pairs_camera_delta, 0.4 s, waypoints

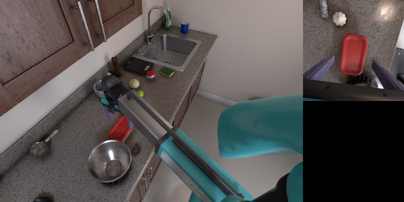R -167 107 912, 2 67 74, 89 33 -32, 120. Camera 875, -2 -67 -74

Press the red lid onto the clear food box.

position x=+0 y=-5 z=-6 rotation rx=+0.0 ry=+0.1 rz=-0.1
